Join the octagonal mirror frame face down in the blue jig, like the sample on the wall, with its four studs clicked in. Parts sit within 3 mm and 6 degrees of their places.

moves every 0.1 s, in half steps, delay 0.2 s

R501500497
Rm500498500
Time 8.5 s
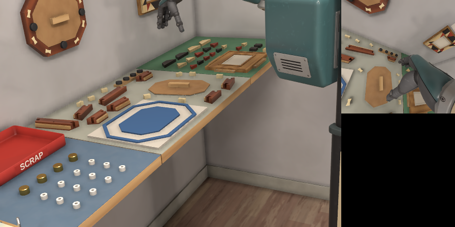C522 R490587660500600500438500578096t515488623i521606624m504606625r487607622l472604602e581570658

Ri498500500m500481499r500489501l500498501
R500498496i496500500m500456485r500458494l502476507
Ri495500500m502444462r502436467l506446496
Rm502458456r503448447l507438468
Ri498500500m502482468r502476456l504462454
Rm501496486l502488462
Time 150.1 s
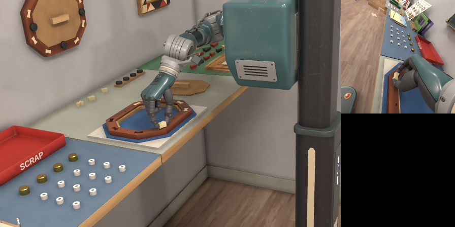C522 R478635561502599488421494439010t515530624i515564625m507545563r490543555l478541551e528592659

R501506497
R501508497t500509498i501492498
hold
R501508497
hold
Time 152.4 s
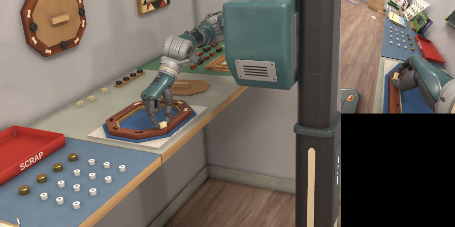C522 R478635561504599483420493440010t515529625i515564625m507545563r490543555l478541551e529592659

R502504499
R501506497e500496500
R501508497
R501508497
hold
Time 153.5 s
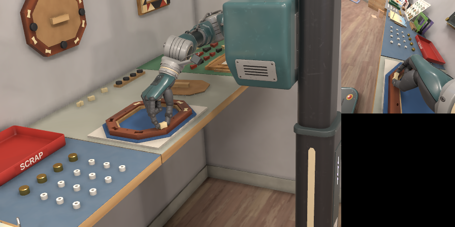C522 R478635561503599485420493440010t515530624i515564625m507545563r490543555l478541551e529591659

R501500497501500502500
R501500497
hold
hold
R499500498500498500500
R498502497499498498500
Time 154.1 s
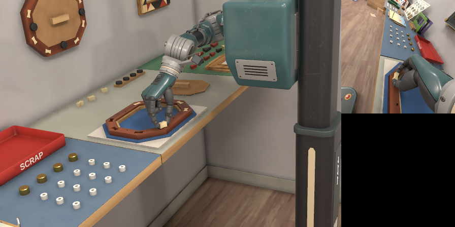C522 R478635561502599486420493440010t515530624i515564625m507545563r490543555l478541551e529591659

hold
R501504497
R501506497
R501508497
hold
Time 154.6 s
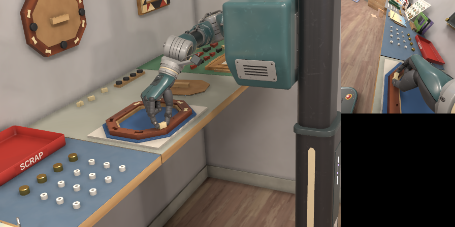C522 R478635561502599486421493439010t515530624i515564625m507545563r490543555l478541551e529591659

hold
R499500498
R501496497
R501496497497500499500
R503496498496500498500
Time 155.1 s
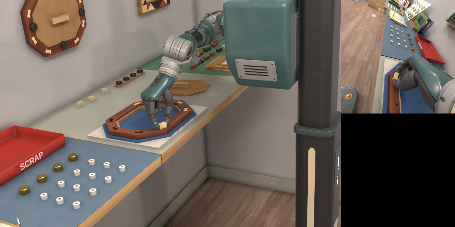C522 R478635561503599486421494440010t515529625i515564625m507545563r490543555l478541551e528591659

R502498499
hold
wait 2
R503500498502498503500
R505500497504496507500
hold
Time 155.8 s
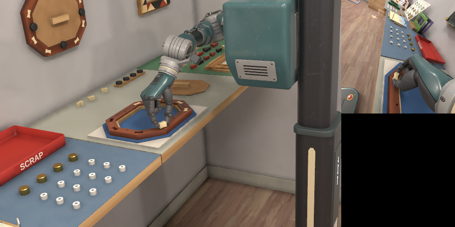C522 R478635561504599484421493440010t515529625i515564625m507545563r490543555l478541551e529591659

R502502496
R501504497
hold
hold
hold
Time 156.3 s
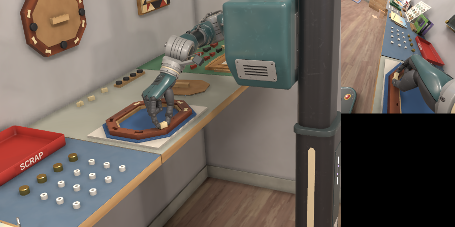C522 R478635561501599486422492438010t515530625i515564625m507545563r490543555l478541551e529592659

hold
hold
hold
R499502498
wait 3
R501502497503500498500
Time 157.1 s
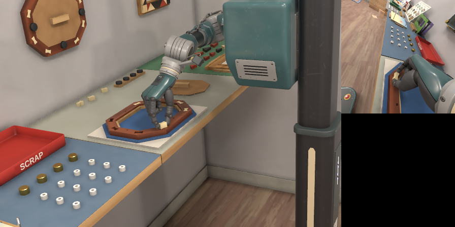C522 R478635561501599486422492438010t515530624i515564625m507545563r490543555l478541551e529592659

R501502497507500496500
hold
R501502497
hold
hold
Rt501504499i501496499
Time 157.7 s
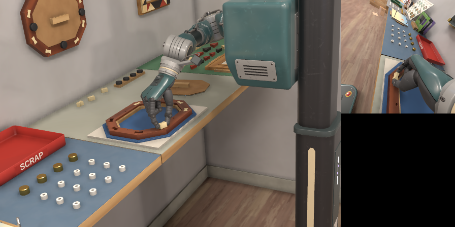C522 R478635562503599489422495438010t515530624i515564625m507545563r490543555l478541551e527591659

Rt500499500i500499500
Ri500501500
Rt500498500i500502500
R501500497t500498500i500502500
Rt500497500i500502500
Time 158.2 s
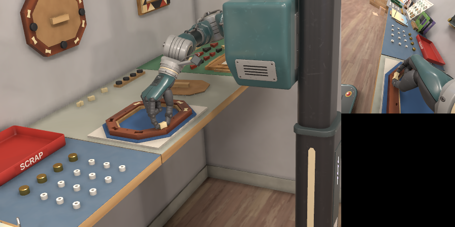C522 R478635562503599489422495438012t515529624i515566626m507545563r490543555l478541551e527591659

Rt500493500i500505500m500499504r500498504l500499503
Rt500493500i500503500m500498507r500499503
Rt500494500i500502500m500498507r500498507l501498506
Rt500496500m500500506r500499504l500499503
Rm500500505
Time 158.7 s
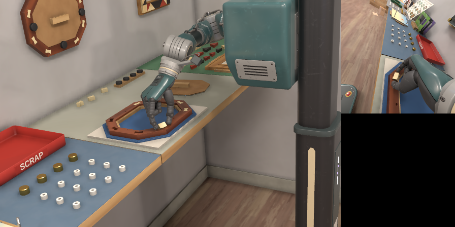C522 R478635562503599489422495438020t515522624i515571626m507543569r490542559l478540554e527591659

R501496497m500500502r500500502l500500502
Rm500500502r500500502
Rt500502500r500500502
Rt500503500r500500502l501500502
hold
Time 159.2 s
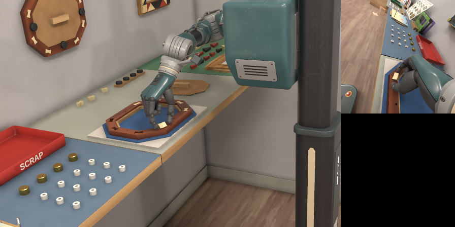C522 R478635562503599489422495438021t515521624i515571626m507543574r490541564l478539558e527590659

Rr500500502
R499500498494500494500
R497500502484500484500
R494502506473502479500
R494502506471502478500
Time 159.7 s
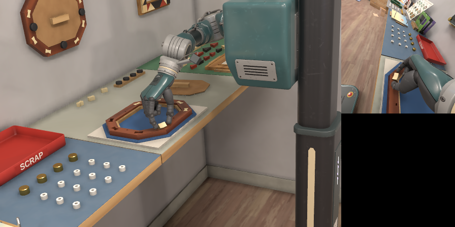C522 R478635562508598484422496438019t515523624i515571626m507543574r490541566l479539559e529590659

R494502506471502478500
R493502504472502477500
R495502503478502483500e514510504
hold
hold
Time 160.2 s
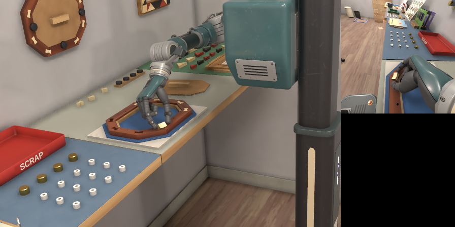C522 R477635563526588460420497440019t515523624i515571626m507543574r490541566l479539559e534593662

hold
R501500497
Rt500502500i500497500
R502502499502500499500t500505500i500494500
R502502499503500498500
Rt500504500i500494500
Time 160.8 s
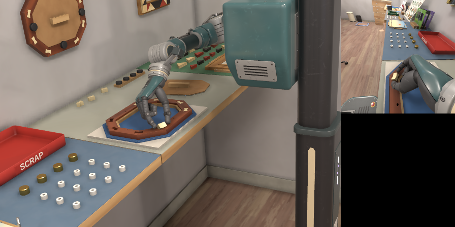C522 R477635563527587459420497440016t515524624i515568626m507543574r490541566l479539559e534593662

Rt500504500i500494500
Rt500504500i500499500
Rt500502500i500496499
Rt500506498i501492497m500500499r500500498l500500499
Rt501508498i502489497m500500497r500500497l500500497
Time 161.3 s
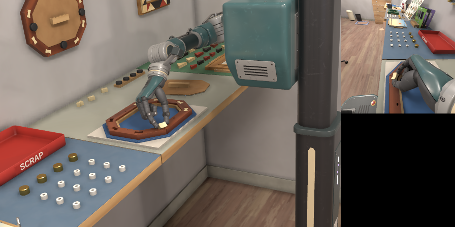C522 R477635563528587460420498440011t515528625i515564626m507543574r490541566l479539559e534593662

Rl501500497
Rt501510498m500500497r500500497
Rm500500497r500500497l501501498
R502494496m500500497l500500498
R502488496503498501500t501509498m500500497r500500497l500500498
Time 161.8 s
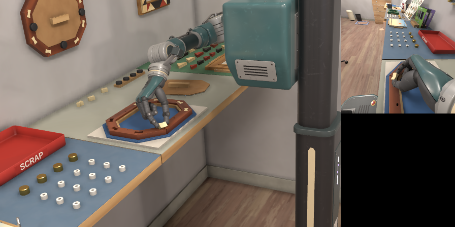C522 R477635563528587460420498440010t515528625i516563625m507544570r490541562l479540556e534593662

R501486495509498507500m500500497l500500498
R503488494520500514500m500500497r500500497l500501498
R508492490530500519500
R509494488538500524500m500500497r500501498l500501498
R508496486543500530500
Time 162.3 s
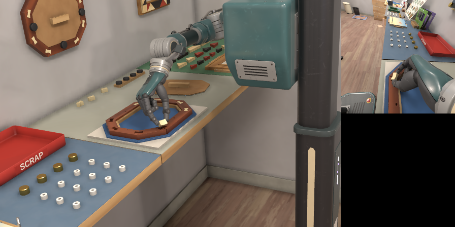C522 R478633563520594472420499439010t515528625i516563626m507544566r490540558l479540553e531588661

R510498485544500532500
R510500485544500532500m500501499r499501499l500501499
R507502489544500532500
R507502489543498530500e436482450
R506502490539498526500r500501499e441484447
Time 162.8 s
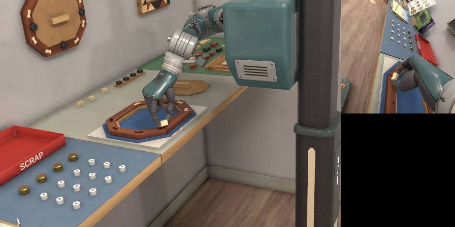C522 R479633561489598515420500440010t515528625i516563626m507545563r490542557l478542551e516584653

R504502491524500516500e463492464
hold
R502500499
hold
hold
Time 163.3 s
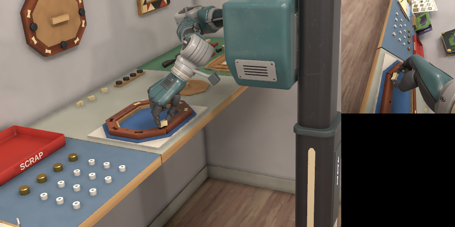C522 R479633561479594528420501440010t515528625i516563626m507545563r490543556l478542551e508582645

R496500498492502495500
R494500497488502491500
R496502500490502494500
R499504498496500498500
R502506496
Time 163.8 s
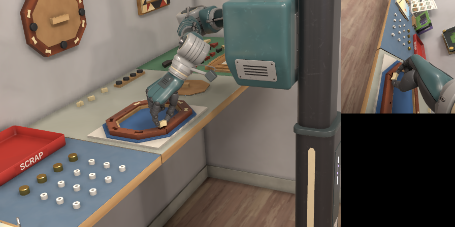C522 R478633561483596523420500441010t515528625i516563626m507545563r490543556l478542551e510583647

R501506497
R501508497
R501508497
hold
hold
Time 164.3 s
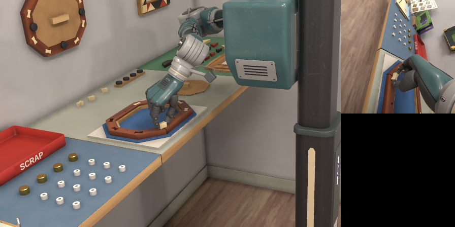C522 R478635560484596522420500440008t515530624i516561625m507545563r490543556l478542551e511584647

Rt501505499i500496499
Rt501500500i500499500
Rt500497501i500501500
Rt500496501i500502500
Rt501495501i500502500
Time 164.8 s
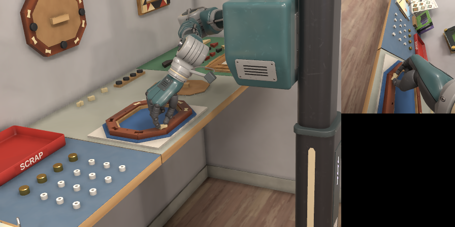C522 R478634560484596522420500440006t515532624i516562625m507545563r490543556l478542551e511584647

Rt501494500i500503500
Rt501491500i500507500m500500502r500499501l500499501
Rt500495500i500507500m500499506r500497503
Rr500498506l501498505
Ri499502500m499500506r500499504l500499504
Ri499501500m499500506r500500503l501499506
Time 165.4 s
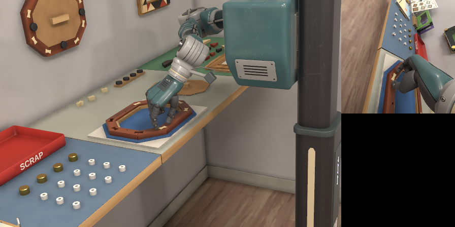C522 R478635560484596522420500440018t515523624i516569625m507544567r490541558l478541552e511584647

R501498497r500500502
R501496497m500500502r500500502l501499504
Rm500500501r500500502l500500502
Rm500500501r500500502l500500501
Rr500500502
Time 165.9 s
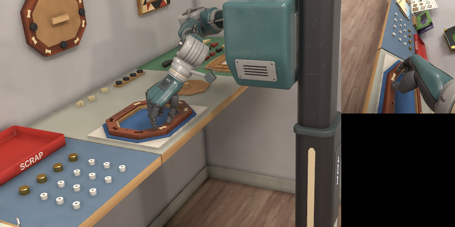C522 R478634560484596522420500440019t515523624i515571625m506544573r490540563l479539559e511584647

Rr500500502
R500500500t500498500i500501500
R494494510500502500500
R486490527501502502500
R473490556504504502500
R459494580505506504500e555470554
R449498598506508506500
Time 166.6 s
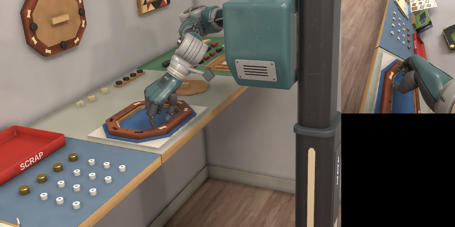C522 R476633565483596523419500441021t515521624i515572625m506543574r490540566l479539559e515582652

R445500604506508506500
R445500607506508506500
R443500608506508506500
R443500608506508506500e551478528
R444498610506508506500
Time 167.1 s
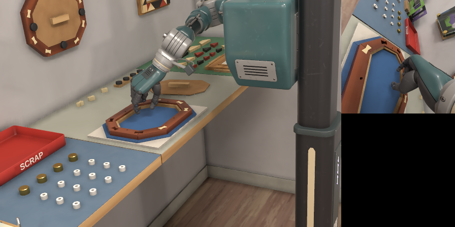C522 R462633593481594530415499447021t515521624i515572625m506543574r490540566l479539559e532576665

R444498610508508505500
R446500609508510505500
R443500608508510505500
R443500608508508505500e506490503
R443498608509508507500e504488502
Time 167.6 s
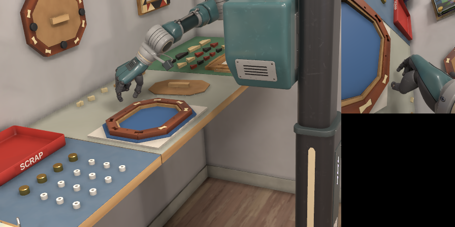C522 R447633624480591537411499454021t515521624i515572625m506543574r490540566l479539559e541572669

R445498607509508507500e497492499
R445500607508508505500
R445500607508508505500
R448502601508508505500
R453504590508506505500
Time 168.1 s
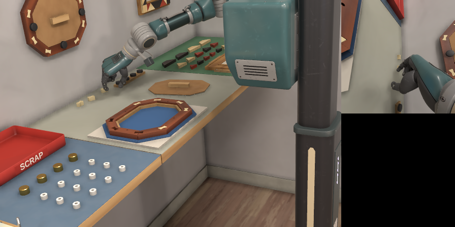C522 R431633654479587544408498460021t515521624i515572625m506543574r490540566l479539559e538570668

R466506564506504503500
R478506538504504502500
R490504515
hold
hold
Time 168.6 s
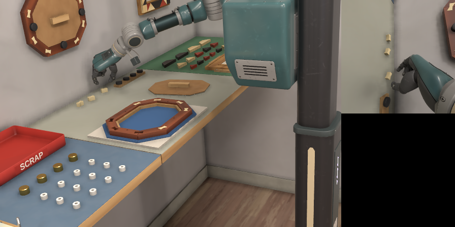C522 R422635673480585549406498465021t515521624i515572625m506543574r490540566l479539559e533572665

hold
hold
hold
R501498495
hold
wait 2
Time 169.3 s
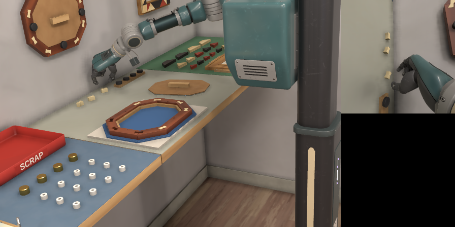C522 R422635673479585549406498465021t515521624i515572625m506543574r490540566l479539559e533572665

R502508496501496502500e497498499
R502518496501492502500
R501524497500492500500
R500526496t500503500i500497500
R501522495500498500500t500505500i500495500
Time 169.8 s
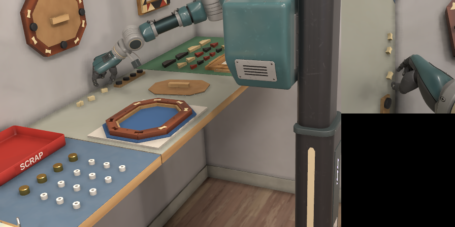C522 R422638673477585548408497461021t515521624i515572625m506543574r490540566l479539559e533573665

R502514496t500505500i500495500
R501506497t500505500i500495500
Rt500504500i500495500
Rt500504500i500495500
Rt500504500i500494500
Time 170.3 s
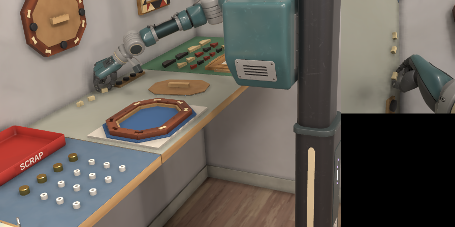C522 R421642673477585548408497460012t515528624i515566626m506543574r490540566l479539559e532575665

Rt500503499i500496499
Rt500507498i501492497m500500498r500500498l500500498
R502496496t500508497i501492497m500500497r500500497l501500497
R501486495t500510498i501491498m500500497
R503470489500496500500t501510498m500500497r500500497l501501497
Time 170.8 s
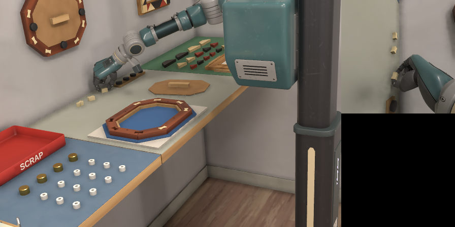C522 R421642672477585548408497460010t515528624i515563625m506544572r490540564l479539558e532575665

R509454469500490500500m500500497r500500497
R515448442500482500500m500500497l500500498
R521462413500472500500m500500497r500500497l500500498
R525480390500464500500
R528494379500460500500m500500497r500501497l500501498
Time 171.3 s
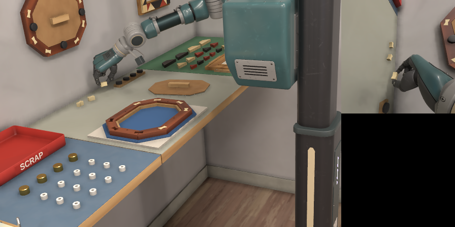C522 R424632661470585544415497448009t515529624i515564626m506544568r490540560l479540554e536570667

R528498374500458500500e498488501
R528502374499458498500m500500497l500501498
R528500374499458498500r499501499
R528498374500458500500
R528498374500460500500m500501499r500501499l500501499e475496489
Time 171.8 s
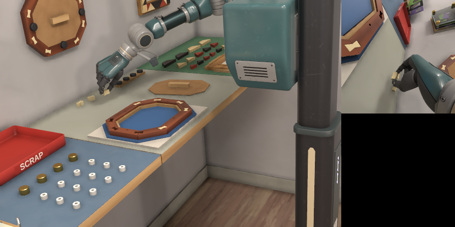C522 R430631628456585530440497420009t515529624i515564626m506544564r490541557l478541552e536568667

R526500375500460500500e465496484
R526500375500458500500
R525504385499460498500r499502499
R522504399499466498500
R516508425500476500500
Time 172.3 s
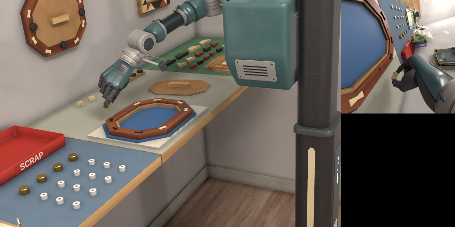C522 R437631595448585512474497403010t515529624i515564626m506545563r490542556l478542551e527568662

R512510453500486500500
R506506478498494501500
R502502492
hold
hold
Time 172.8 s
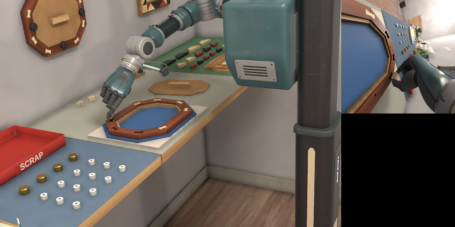C522 R439633584447584505486497401010t515529624i515564626m506545563r489543556l478542551e523570660

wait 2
R501502497499498498500
R501506497
R501508497
R502506496
R502506496
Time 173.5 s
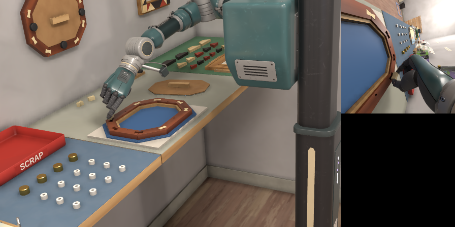C522 R439634584447585504487496401010t515529624i515564626m506545563r489543556l478542551e523571660

R501506497e496496498
R501506497e496496498
Re500502500
R501500497
hold
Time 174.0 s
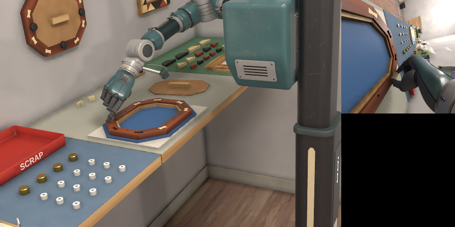C522 R439636584447585504487496401010t515529624i515564626m506545563r489543556l478542551e523571659

Rt500507499i501493498
Rt500502499i500498499
Rt500499500i500501500
Rt500499500i500501500
Rt500498500i500502500
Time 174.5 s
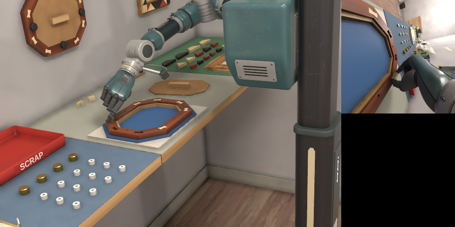C522 R439635584447585504487496401011t515528624i515564626m506545563r489543556l478542551e523571660

Rt500498500i500502500
Rt500495500i500506500m500500502r500499501l500499501
Rm500501504r500499502l501497503
Rm500500506r500498506l500499504
Rm500500506r500499504l501498504
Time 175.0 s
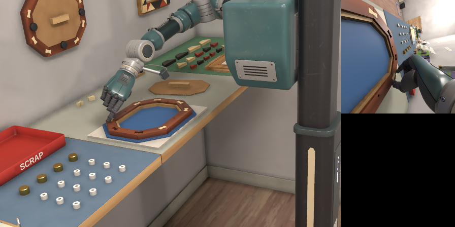C522 R439635584447585504487496401017t515524625i515569626m506545564r490543556l478542551e523571660

Rr500499506l501499505
Ri500499500r500499505l500500503
R502496496m500500502l500500503
hold
Rm500500502r500500501
